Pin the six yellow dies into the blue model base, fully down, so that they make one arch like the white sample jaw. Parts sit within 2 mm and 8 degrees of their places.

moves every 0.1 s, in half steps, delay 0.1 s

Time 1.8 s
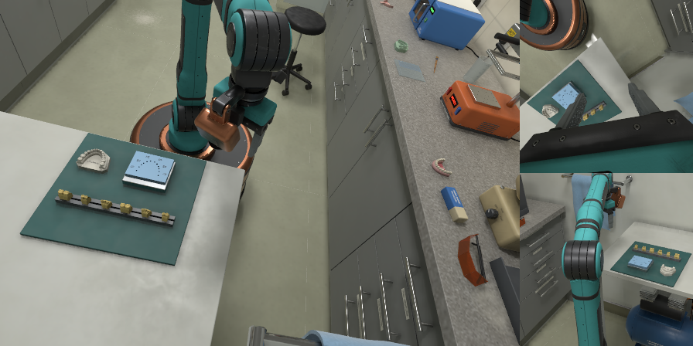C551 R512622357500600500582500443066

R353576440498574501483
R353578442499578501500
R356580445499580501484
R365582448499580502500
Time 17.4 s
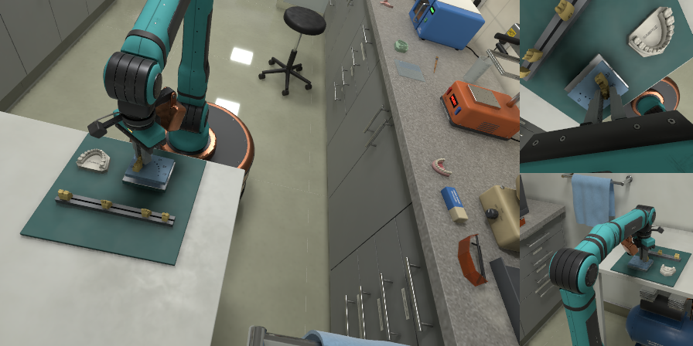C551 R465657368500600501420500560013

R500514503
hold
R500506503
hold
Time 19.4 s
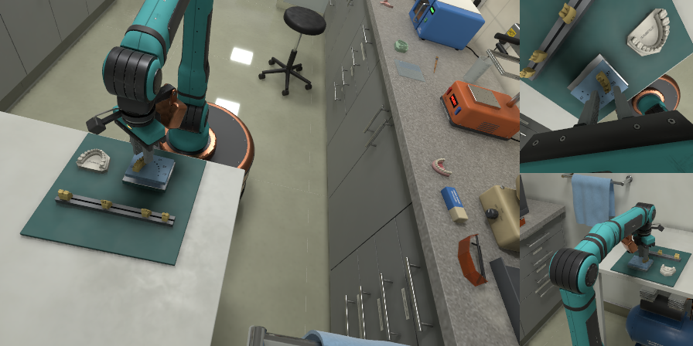C551 R465652366500600500424500564026

R521496422500572500500
R524500413500580500500
R525504411497582500500
R525508410497584501500
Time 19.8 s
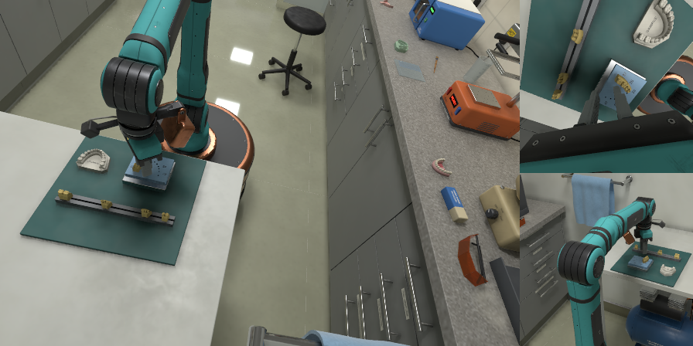C551 R468651354500600501454499589026

R524514412498582499500
R522518417498578499500
R517522434500562500500
R514520453498544500500
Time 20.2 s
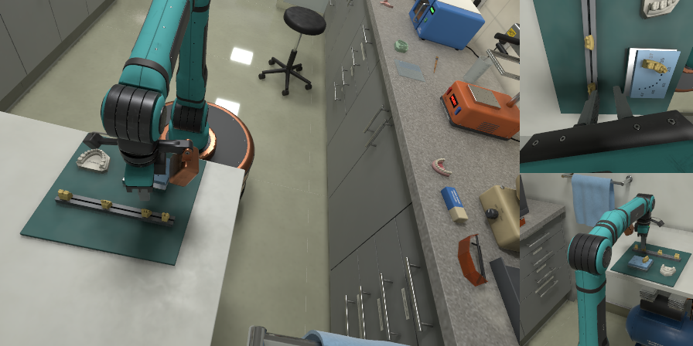C551 R472654339500600500498500600026

R508512474498526500500
hold
hold
hold
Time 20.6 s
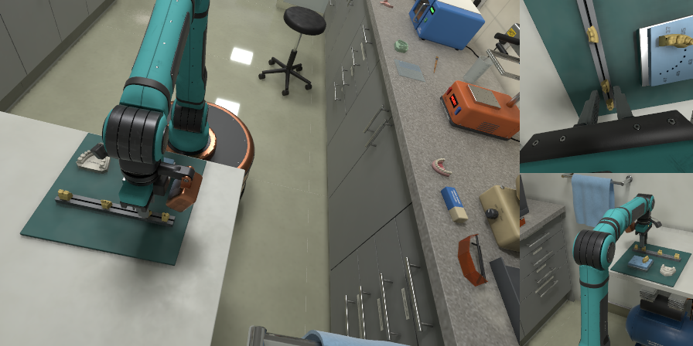C551 R474656334500600500513500599026

hold
R500510502
R501522504
R500532502
R498530502
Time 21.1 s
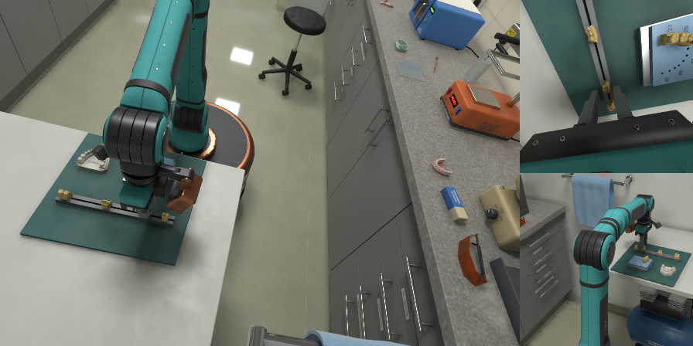C551 R474659334500600500513500599026

R498522502
R499514504
hold
hold
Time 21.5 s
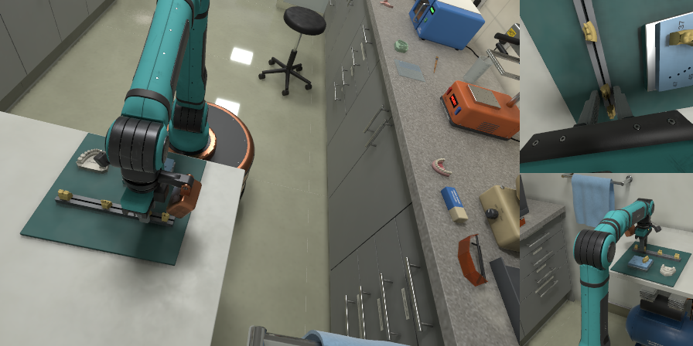C551 R474663334500600500513500599026

hold
R500498502500498500474
hold
hold
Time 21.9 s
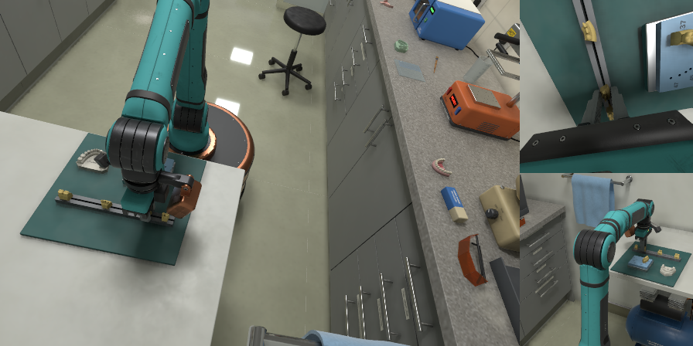C551 R474663334500600500512500599014

hold
hold
R498498502
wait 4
R498498502
hold
hold
R498486502
R498472504
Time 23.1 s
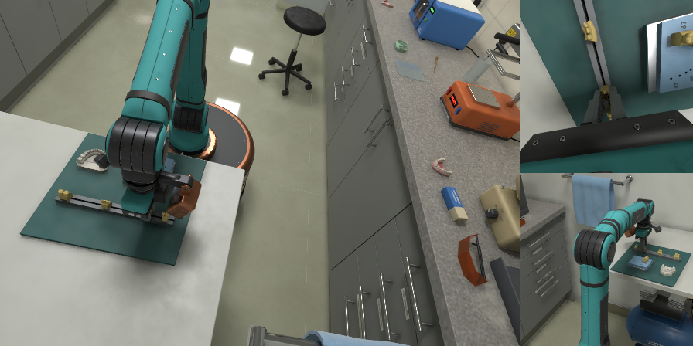C551 R474663334500600500512500599014

R496450521500494500500
R493436543500484498500
R486432586502466498500
R481438624502450498500
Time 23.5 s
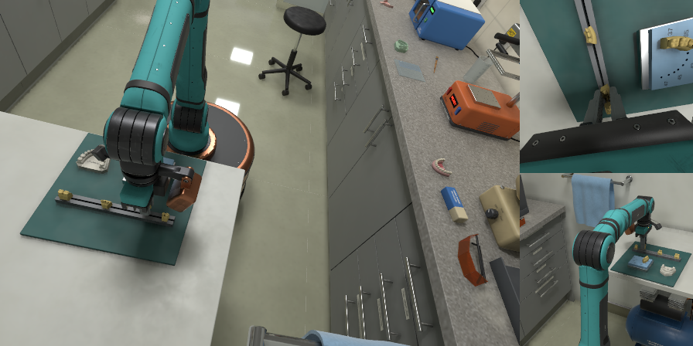C551 R473656338500600500508500600014

R477456653504440500500
R477474659504438498500
R479490632504448498500
R484498595502462498500
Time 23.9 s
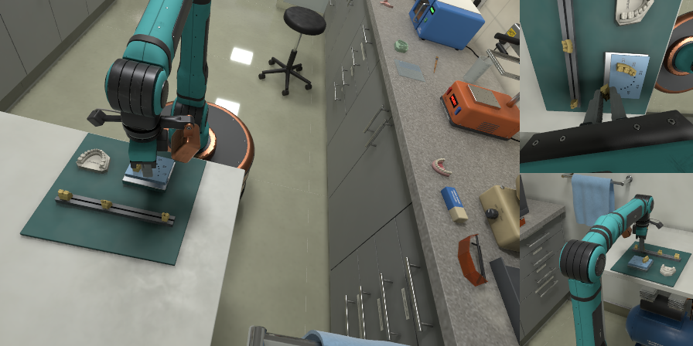C551 R470649361501600501476499597014

R491504554502478501500
R495506526
hold
hold
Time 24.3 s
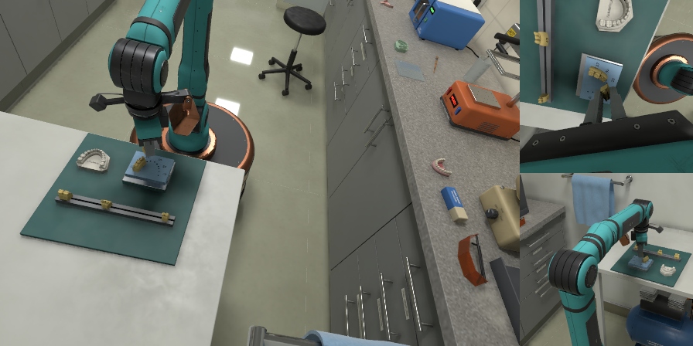C551 R468650370501600502463498593014

hold
R501498503
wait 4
R499502502
R501508503501500498500
R501512503
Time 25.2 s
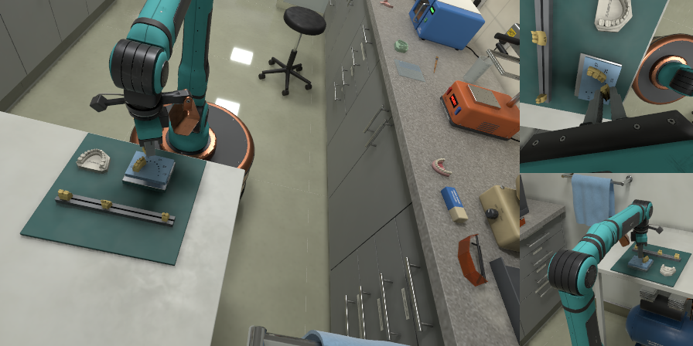C551 R468650370501600502463498593014

R501514503501498498500
R499512502
R499512502
R499512502
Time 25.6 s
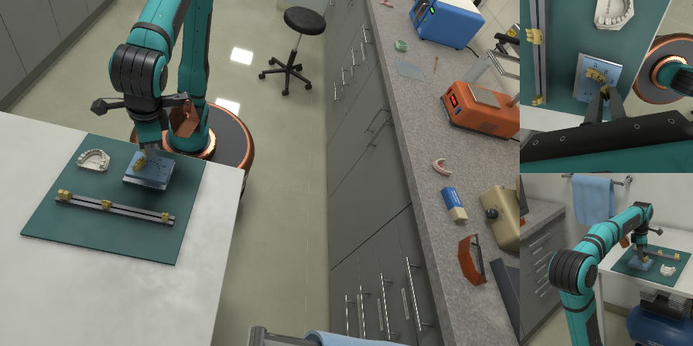C551 R468653370502600503462498593014

R499514502
R499514502
R499514502
R499512502
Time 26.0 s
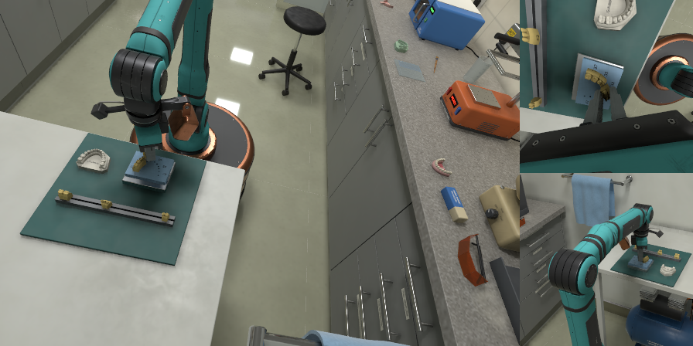C551 R468655370502600503462498593014

R499512502
R499512502
R499514502
R499512502
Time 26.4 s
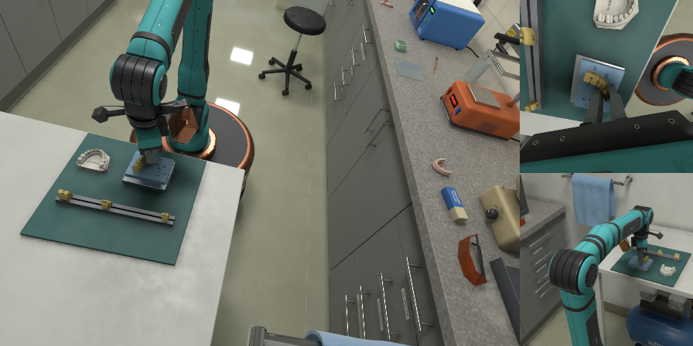C551 R468657370502600503462498593014

R499508502
hold
hold
R501500503500500500510
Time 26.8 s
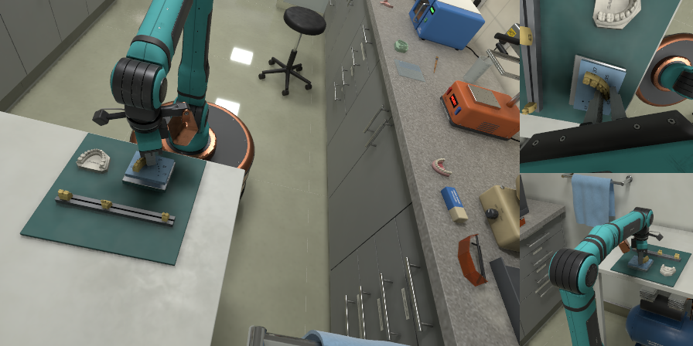C551 R468659370502600503462498593014

R501500503500500500505
hold
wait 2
R499498502
hold
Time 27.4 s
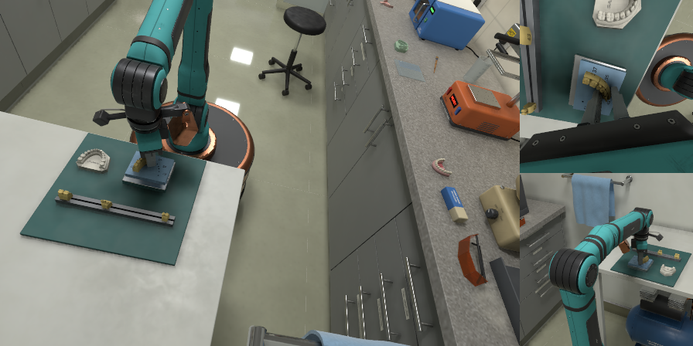C551 R468659370502600503462498593019

hold
R499476502
R498458499500502500507
R492448488499508502500
R481456466499516502500
R464478428499534502500
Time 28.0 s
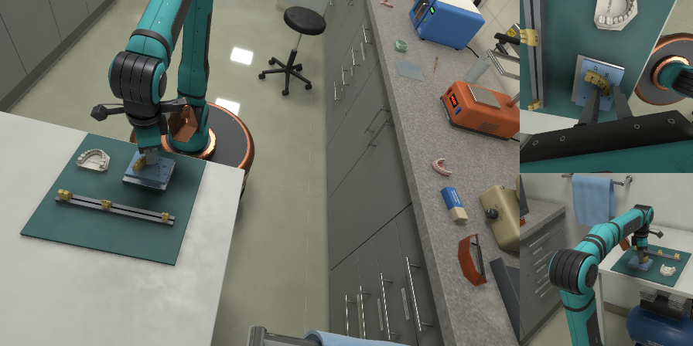C551 R467653369501600503464498593026

R445498388497550501500
R432514363497562503500
R429520358497564503500
R442522383495554503500
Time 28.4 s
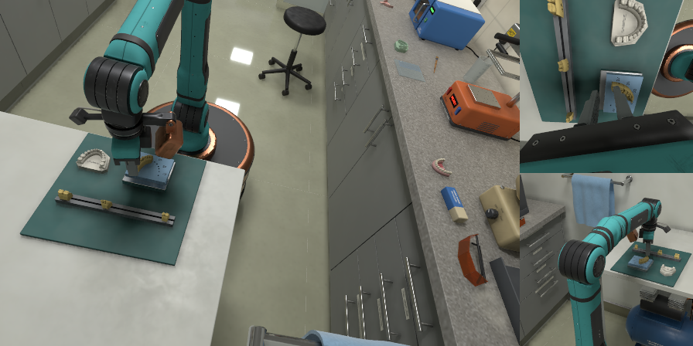C551 R459653351501600502491498600026

R456520416496538502500
R475512455496522502500
R488504481498510500500
hold
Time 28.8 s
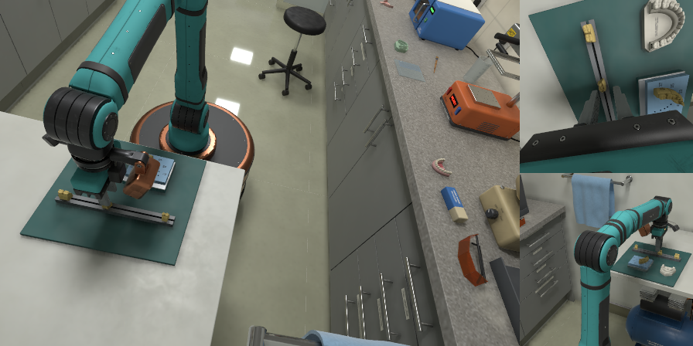C551 R452656338500600500512500599026

hold
hold
hold
R500510502
R500522502
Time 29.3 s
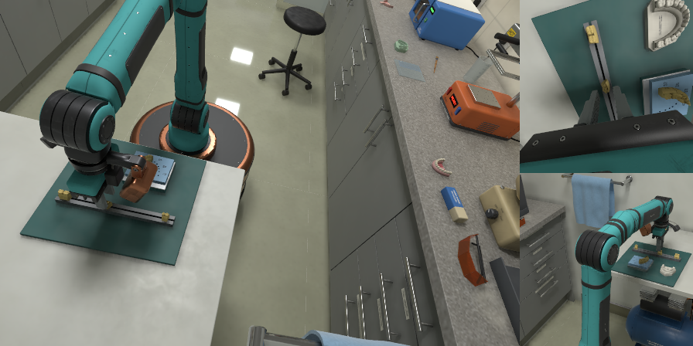C551 R452657337500600500513500599026

R500530502
R500530502
R500522502
R500516502
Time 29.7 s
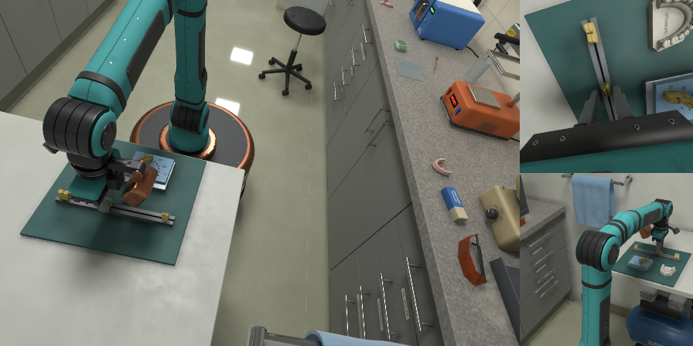C551 R452661337500600500513500599026

hold
hold
hold
R500496502500498500474
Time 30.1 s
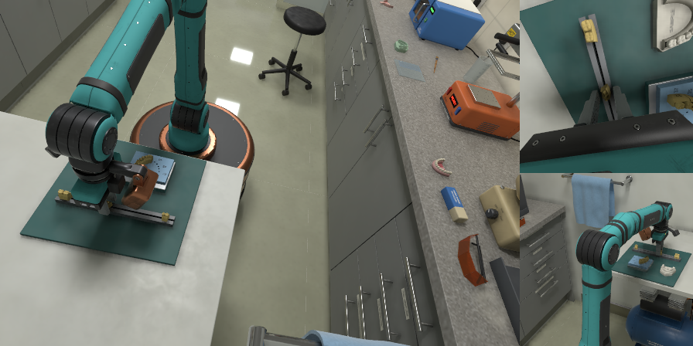C551 R452663337500600500513500599026

hold
hold
hold
hold
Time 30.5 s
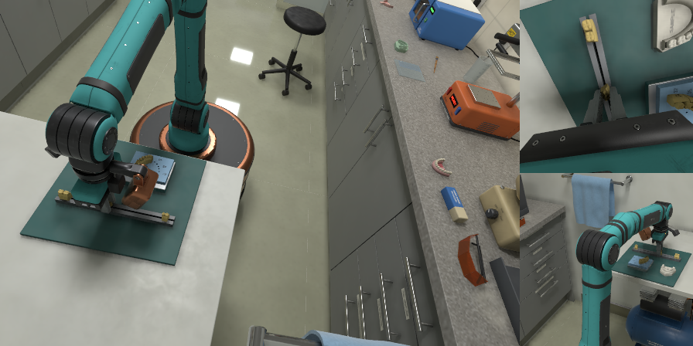C551 R452663337500600500512500599014

hold
R500486502
R501472506498502500500
R510450517498508500500
R523438538500518500500
R548432574500534500500
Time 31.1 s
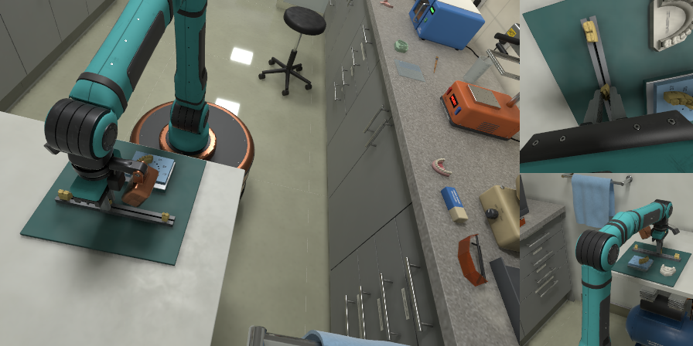C551 R453658338500600500514500599014

R570438609500550500500
R584454634500562500500
R589474639500564500500
R574492615502554499500
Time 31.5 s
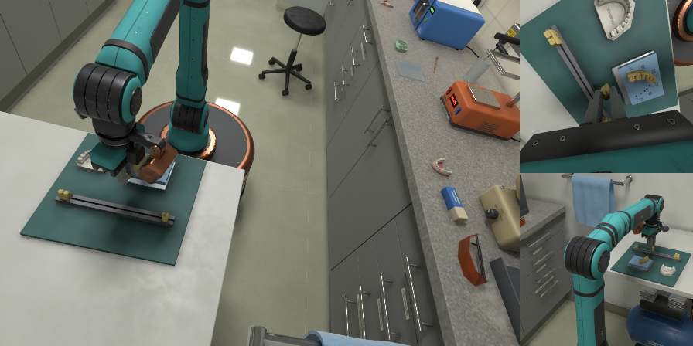C551 R464649354500600499540501592014

R553500585502538499500
R529504548501522497500
R513506523
hold
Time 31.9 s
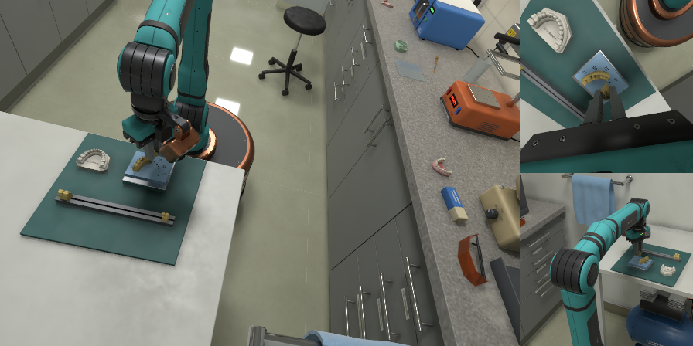C551 R472649368500600500559500581014

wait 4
R501498502
hold
hold
R501500502
R501504502
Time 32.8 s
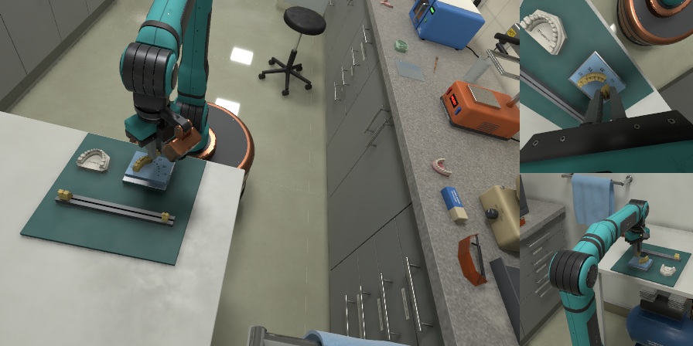C551 R472650368500600500559500581014

R501510502
R500512503
R500512503
R500512503
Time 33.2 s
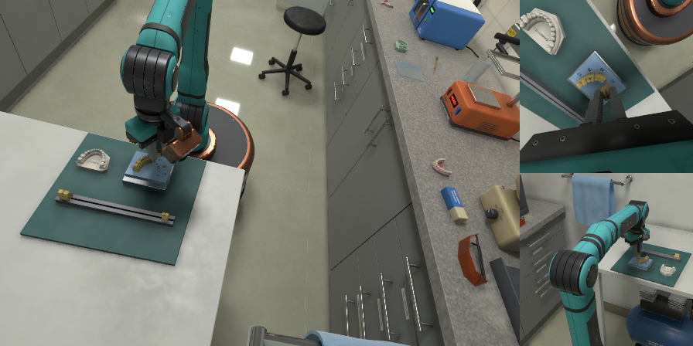C551 R473652368500600500559500581014

R500512503
R500514503
R500514503
R500514503
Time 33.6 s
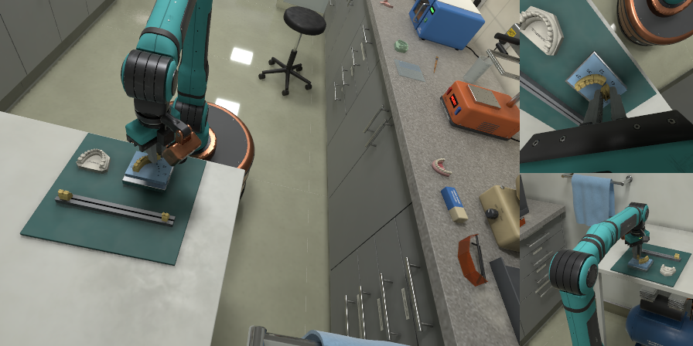C551 R473654368500600500559500581014

R500514503
R500512503
R500512503
R500512503
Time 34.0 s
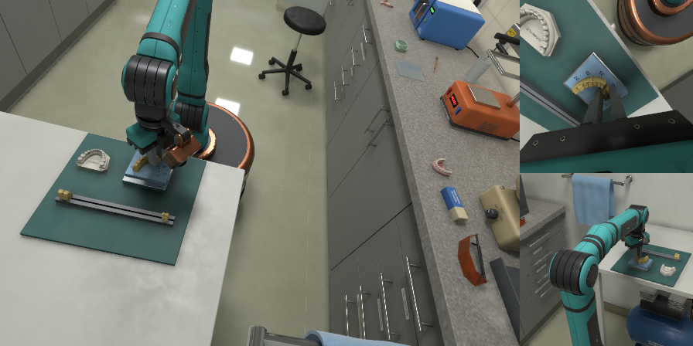C551 R472657368500600500559500581014

R500514500
hold
R501506502
hold
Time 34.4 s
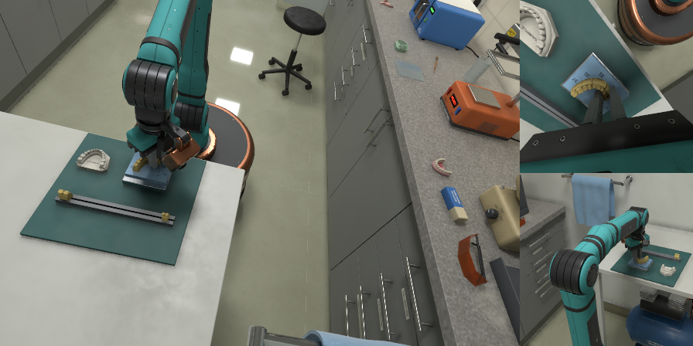C551 R472659368500600500559500581014

R500500503
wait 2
R500500503500502500510
R500500503500502500505
hold
